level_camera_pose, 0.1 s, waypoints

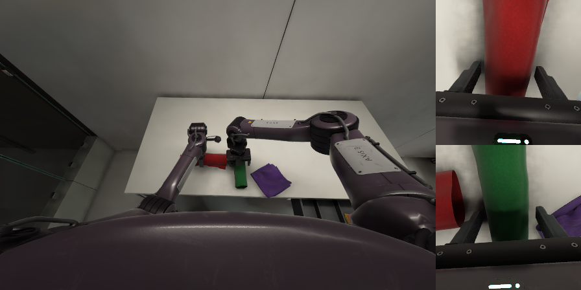R 114 730 333, 17 99 0, 99 -17 -1, 84. L -86 729 367, 0 99 -14, -1 -14 -99, 85. Base. Head 0 58. Camera 1641, 0 85 53, 100 0 0
R529682333517599500599483499084 L479682342500599486499486401085 B500500500 E500500

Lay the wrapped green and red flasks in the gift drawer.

R529683333517599500599483499084 L478683342500599486499486401085 E500495
